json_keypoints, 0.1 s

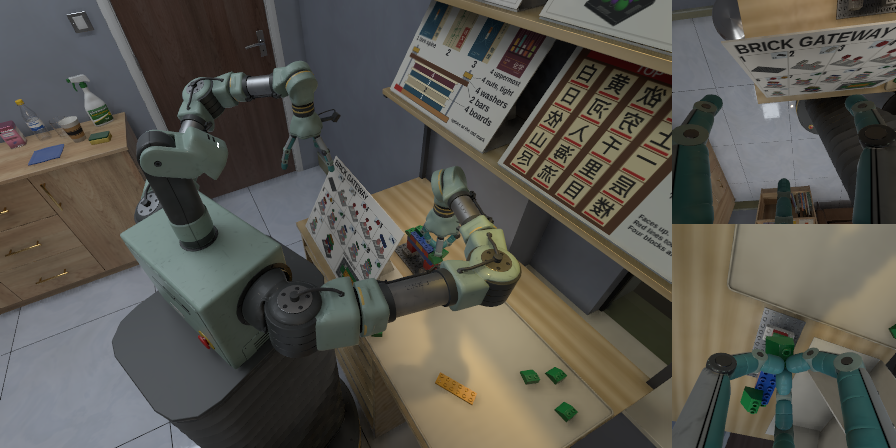R 551 -232 144, 0 0 -100, -83 56 0, 4, tips 0 -9 132, 10 6 133, -8 5 133. L 483 181 336, 0 0 -100, 0 -100 0, 142, tips 0 82 147, 71 -41 147, -71 -41 147. Base. Camera -127 -508 944, 51 51 -70, 65 -76 -8
{"right": {"points": [551.6, -232.2, 263.8, 561.0, -239.2, 143.8, 541.4, -225.8, 143.8], "thumb": [0.0, -8.7, 132.4], "index": [9.7, 5.8, 132.8], "middle": [-8.3, 4.8, 132.7]}, "left": {"points": [483.5, 181.2, 455.9, 483.3, 100.3, 335.8, 483.3, 262.4, 336.0], "thumb": [0.0, 82.0, 146.6], "index": [71.1, -41.1, 146.5], "middle": [-71.1, -41.1, 146.5]}, "base": [0.0, 0.0, 0.000]}

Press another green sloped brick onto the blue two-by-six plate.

{"right": {"points": [585.8, -181.5, 275.3, 592.5, -188.3, 155.3, 579.2, -173.3, 155.4], "thumb": [0.0, -4.1, 129.3], "index": [2.7, 0.8, 126.8], "middle": [-1.9, 1.6, 128.1]}, "left": {"points": [483.5, 181.5, 455.9, 483.1, 100.4, 335.9, 483.1, 262.5, 335.9]}}
